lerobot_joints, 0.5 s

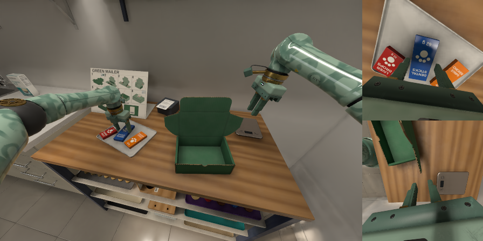R joints 100 26 -75 59 137 -128 -18, 602 -195 230, -2 15 -99, 99 15 0, 27. L joints 97 45 -110 56 127 -88 33, 581 423 39, -1 0 -100, -5 -100 0, 63. Torso joints 336. Base. Head 11 39. Camera 151 16 504, 76 14 -63, 18 -98 0
{"right_j1.pos": 100.3, "right_j2.pos": 25.7, "right_j3.pos": -74.8, "right_j4.pos": 58.9, "right_j5.pos": 137.3, "right_j6.pos": -127.8, "right_j7.pos": -18.4, "right_grip.pos": 25, "left_j1.pos": 96.5, "left_j2.pos": 44.8, "left_j3.pos": -109.6, "left_j4.pos": 56.0, "left_j5.pos": 127.3, "left_j6.pos": -88.3, "left_j7.pos": 32.8, "left_grip.pos": 57, "t1.pos": 336.1, "forward.pos": 0.0, "left.pos": 0.0, "turn_left.pos": 0.0, "pan.pos": 10.5, "tilt.pos": 39.0}

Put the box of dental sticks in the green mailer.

{"right_j1.pos": 100.3, "right_j2.pos": 25.7, "right_j3.pos": -74.8, "right_j4.pos": 58.9, "right_j5.pos": 137.3, "right_j6.pos": -127.8, "right_j7.pos": -18.5, "right_grip.pos": 25, "left_j1.pos": 94.2, "left_j2.pos": 44.1, "left_j3.pos": -109.1, "left_j4.pos": 54.6, "left_j5.pos": 126.0, "left_j6.pos": -85.9, "left_j7.pos": 31.3, "left_grip.pos": 57, "t1.pos": 336.2, "forward.pos": 0.0, "left.pos": 0.0, "turn_left.pos": 0.0, "pan.pos": 10.3, "tilt.pos": 39.0}
